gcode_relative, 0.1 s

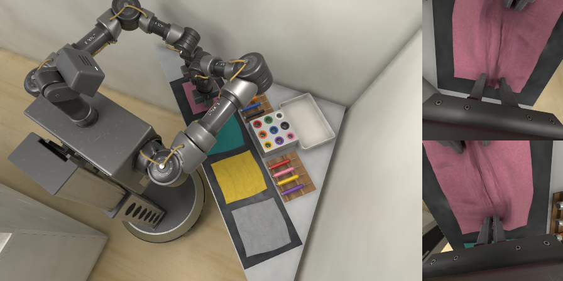R 443 -111 833, 0 0 -100, 83 -56 0, 6. L 517 0 833, 0 0 -100, -83 55 0, 30. Base. Camera -15 -518 1969, 26 24 -93, 56 -83 -6

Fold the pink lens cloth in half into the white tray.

T1 G91 G1 X0.0 Y0.0 Z0.0 A0.0 B0.0 C0.0 S6.5
T2 G91 G1 X0.0 Y0.0 Z0.0 A0.0 B0.0 C0.0 S28.3
